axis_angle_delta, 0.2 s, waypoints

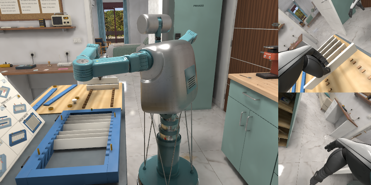R 262 -395 795, -8 0 -100, 100 0 -8, 96, tips 15 -12 123, 21 106 124, 4 106 125. L 426 197 1000, -3 5 -100, -60 79 6, 3, tips 15 -38 124, 21 -56 125, 4 -56 125. Base. Camera -499 1140 1340, 52 -79 -33, -84 -54 -2

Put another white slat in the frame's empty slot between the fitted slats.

right position: 0.0 0.0 0.0
left position: -3.1 4.5 0.4; rotation: 0.79 0.61 -0.06 4.2; gripper: 0.0; thumb: 0.2 -1.4 -0.5; index: -0.1 0.8 -0.4; middle: 0.0 0.5 -0.2
base: 0.0 0.0 0.0
